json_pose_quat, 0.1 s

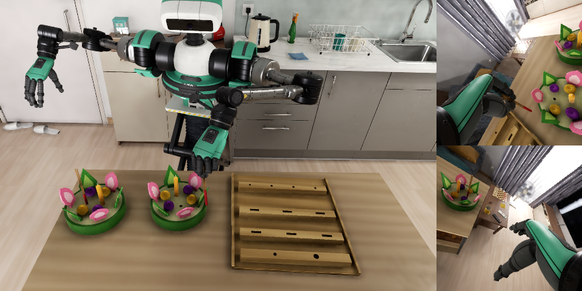R 392 -438 1092, 0 0 -100, 100 0 0, 96, tips 15 -12 123, 21 106 124, 4 106 125, -13 107 122, -28 104 102. L 577 204 1058, 0 2 -100, -96 27 0, 0, tips 15 -39 124, 24 -55 126, 6 -51 125, -10 -41 61, -21 -40 55. Base. Camera 1191 392 1630, -78 -19 -60, -26 96 3
{"right": {"position": [0.392, -0.438, 1.092], "rotation": [0.002, -0.707, -0.707, 0.000], "gripper": 0.096, "thumb": [0.015, -0.012, 0.123], "index": [0.021, 0.106, 0.124], "middle": [0.004, 0.106, 0.125], "ring": [-0.013, 0.107, 0.122], "little": [-0.028, 0.104, 0.102]}, "left": {"position": [0.577, 0.204, 1.058], "rotation": [0.007, -0.605, 0.796, 0.007], "gripper": 0.000, "thumb": [0.015, -0.039, 0.124], "index": [0.024, -0.055, 0.126], "middle": [0.006, -0.051, 0.125], "ring": [-0.010, -0.041, 0.061], "little": [-0.021, -0.040, 0.055]}, "base": [0.000, 0.000, 0.000]}

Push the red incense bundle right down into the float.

{"left": {"position": [0.559, 0.147, 1.048], "rotation": [0.004, -0.565, 0.825, 0.001], "thumb": [0.015, -0.043, 0.123], "index": [0.023, -0.051, 0.124], "middle": [0.007, -0.050, 0.124], "little": [-0.021, -0.040, 0.056]}}
